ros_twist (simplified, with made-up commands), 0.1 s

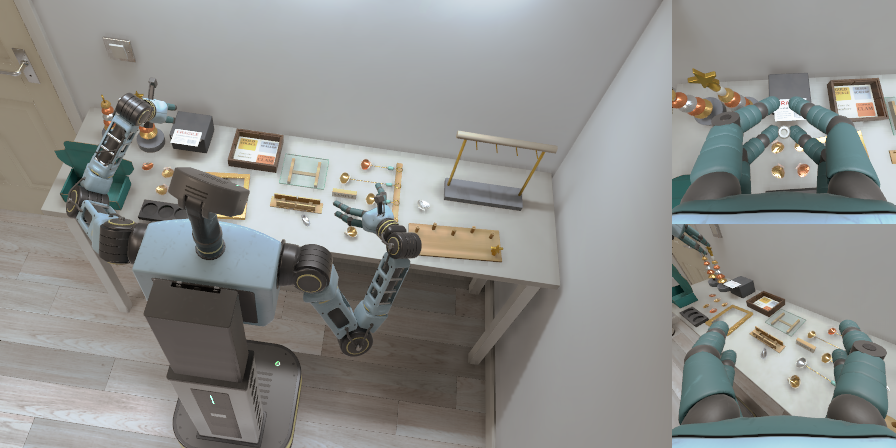R 332 -331 273, 76 56 -34, 59 -81 0, 112, tips 19 -66 131, 19 66 131, -19 66 131, -19 -66 131. L 568 282 254, 67 -5 -74, -7 -100 0, 8, tips 19 12 131, 19 -12 131, -19 -12 131, -19 13 131. Base. Camera -598 -300 1608, 53 1 -85, 13 -99 6

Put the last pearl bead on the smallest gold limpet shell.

right_twist: {linear: {x: 0.000, y: 0.000, z: 0.000}, angular: {x: 0.00, y: 0.00, z: 0.00}}
right_gripper: {position: 0.112}
right_thumb: {thumb_x: 0.000, thumb_y: 0.000, thumb_z: 0.000}
right_index: {index_x: 0.000, index_y: 0.000, index_z: 0.000}
right_middle: {middle_x: 0.000, middle_y: 0.000, middle_z: 0.000}
right_ring: {ring_x: 0.000, ring_y: 0.000, ring_z: 0.000}
left_twist: {linear: {x: 0.040, y: 0.217, z: 0.033}, angular: {x: 0.02, y: 0.06, z: 0.26}}
left_gripper: {position: 0.008}
left_thumb: {thumb_x: 0.000, thumb_y: 0.000, thumb_z: 0.000}
left_index: {index_x: 0.000, index_y: 0.000, index_z: 0.000}
left_middle: {middle_x: 0.000, middle_y: 0.013, middle_z: 0.006}
left_ring: {ring_x: 0.000, ring_y: 0.000, ring_z: 0.000}
cmd_vel: {linear: {x: 0.000, y: 0.000}, angular: {z: 0.00}}
